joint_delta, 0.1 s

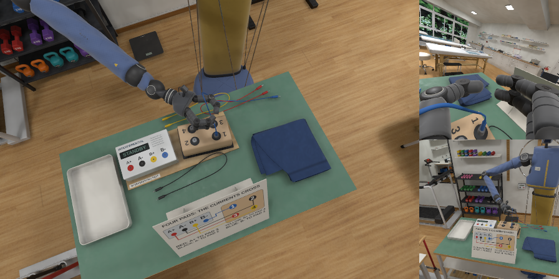R joints 47 65 -88 115 15 14 134, 696 -135 265, 50 87 -8, 86 -47 21, 21, tips 0 -22 158, 15 21 160, -15 21 160. Torso joints 927. Base. Camera 1032 -166 1047, -30 0 -95, 9 100 -3

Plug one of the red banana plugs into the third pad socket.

R565514499564395407383499i500500500m500500500 B500500500
